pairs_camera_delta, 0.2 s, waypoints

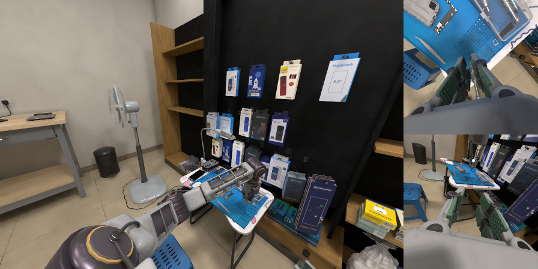R 353 476 459, -26 -12 96, 96 -9 25, 34. L 253 351 749, 1 86 51, 97 -13 20, 13. Camera 692, 0 -94 -33

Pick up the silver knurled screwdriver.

R: position x=-3 y=-1 z=+4 rotation rx=+0.0 ry=-0.1 rz=+0.0 | L: position x=-2 y=-2 z=+0 rotation rx=-2.0 ry=-0.3 rz=-0.6 grip=-13
